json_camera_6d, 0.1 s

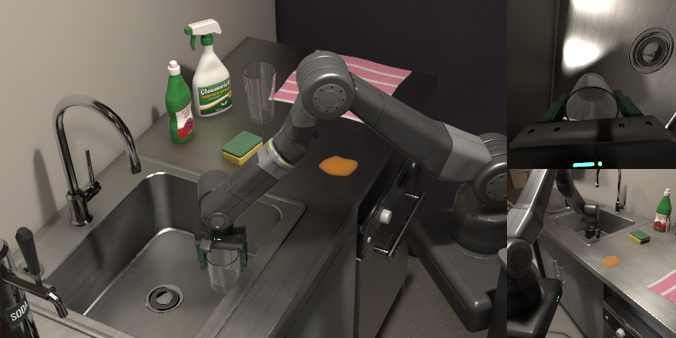R -70 225 1802, 5 79 61, -98 -7 18, 85. Camera 2077, -5 -79 -61
{"arm": {"position": [-0.070, 0.225, 1.802], "rotation": [-0.182, 0.611, -0.770, -0.982, -0.070, 0.177], "gripper": 0.085}}

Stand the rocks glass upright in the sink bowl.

{"arm": {"position": [-0.069, 0.227, 1.804], "rotation": [-0.182, 0.612, -0.770, -0.982, -0.072, 0.174], "gripper": 0.098}}
